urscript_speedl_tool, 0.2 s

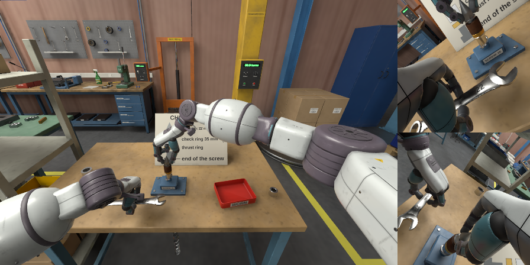R -141 433 559, -1 100 1, -100 -1 0, 6, tips 23 40 152, 24 76 154, 9 56 78. L -256 543 420, -6 100 2, 6 2 -100, 6, tips 25 -39 133, 26 -77 135, 9 -55 79. Base. Camera 595, 0 47 88, 100 0 0

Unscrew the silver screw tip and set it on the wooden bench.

speedl(in_tool([-0.004, 0.004, 0.001, -0.02, 0.01, -1.64]), a=5) # right
rq_move(255) # right
set_thumb([0.000, 0.000, 0.000]) # right
set_index([0.000, 0.000, 0.000]) # right
set_middle([0.000, 0.000, 0.000]) # right
speedl(in_tool([0.000, 0.000, 0.000, 0.00, 0.00, 0.00]), a=5) # left
rq_move(255) # left
set_thumb([0.000, 0.000, 0.000]) # left
set_index([0.000, 0.000, 0.000]) # left
set_middle([0.000, 0.000, 0.000]) # left
set_base([0.000, 0.000, 0.00])
